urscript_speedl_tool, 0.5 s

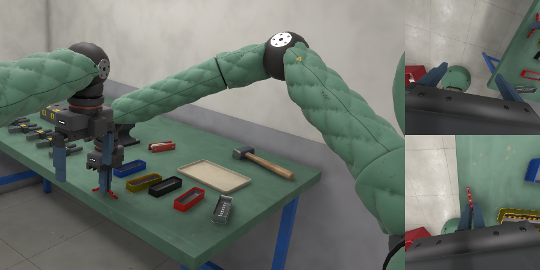R -231 517 987, 0 100 0, 41 0 91, 6. L -209 330 715, 0 100 0, 53 0 85, 110. Camera 540, 3 31 95, 99 -11 0

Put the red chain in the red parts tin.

speedl(in_tool([-0.109, 0.049, -0.128, -0.01, 0.00, -0.79]), a=5) # right
rq_move(254) # right
speedl(in_tool([-0.001, -0.001, -0.001, 0.00, 0.00, 0.00]), a=5) # left
rq_move(0) # left
